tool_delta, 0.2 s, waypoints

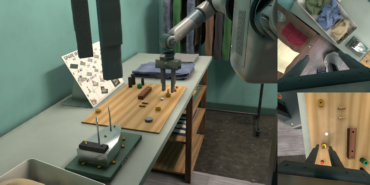R 136 515 1391, 0 100 0, -84 0 54, 43. L -66 95 400, 0 100 0, -41 0 91, 128. Base. Camera 565, -2 35 94, 100 4 0

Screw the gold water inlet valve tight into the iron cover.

R499500525500500500500 L500500500 B500500500
